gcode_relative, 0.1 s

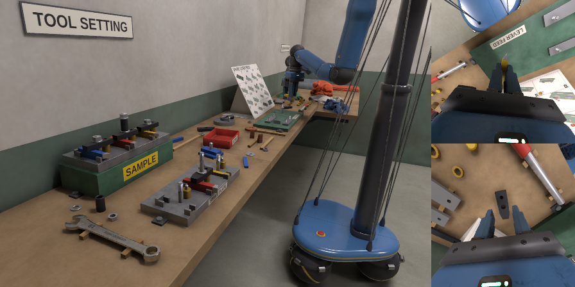R 421 -238 66, -1 0 -100, -79 61 1, 40. L 350 -6 127, 0 0 -100, 61 79 0, 11. Base. Camera 53 1572 375, 41 -85 -33, -90 -44 3

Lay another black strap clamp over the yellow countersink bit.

T1 G91 G1 X0.3 Y-0.3 Z-2.1
T2 G91 G1 X-1.4 Y8.3 Z0.5 A0.2 B-0.1 C5.9 S7.7
